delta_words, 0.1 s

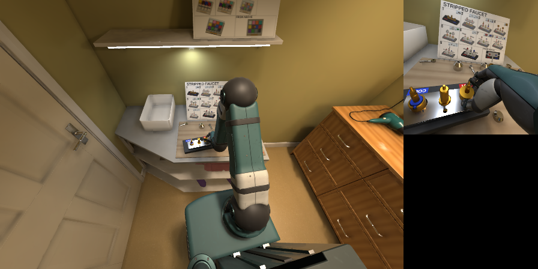R 35 753 544, -44 87 20, 39 -1 92, 28, tips 14 29 124, 24 72 125, 6 70 124. Base. Head -12 52. Camera 821, 0 78 62, 100 0 0

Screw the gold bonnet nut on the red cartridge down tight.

R right 1 away 1 tipaway 1 cw 4 tipleft 4 close 15t503515496i499492498m500496499
